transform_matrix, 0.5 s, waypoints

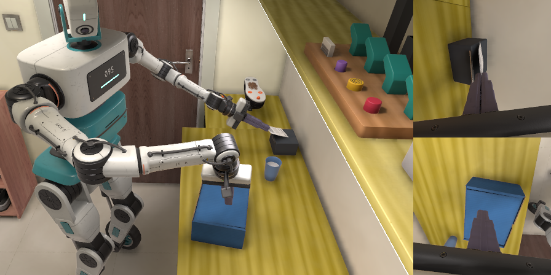R 607 -119 208, 4 30 -95, -98 -18 -10, 0. L 610 448 110, 90 19 -38, 33 27 90, 0. Base. Camera 756 -836 974, -25 76 -60, 93 35 6
right matrix: 0.200 -0.979 0.044 0.607 -0.937 -0.178 0.299 -0.119 -0.285 -0.101 -0.953 0.208; gripper: 0.000
left matrix: -0.281 0.327 0.902 0.610 0.942 0.273 0.194 0.448 -0.183 0.905 -0.385 0.110; gripper: 0.000
base: 0.000 0.000 0.000

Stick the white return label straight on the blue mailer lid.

right matrix: 0.200 -0.979 0.044 0.607 -0.937 -0.178 0.299 -0.119 -0.285 -0.102 -0.953 0.208
left matrix: -0.229 0.341 0.912 0.602 0.956 0.256 0.145 0.402 -0.184 0.905 -0.384 0.180
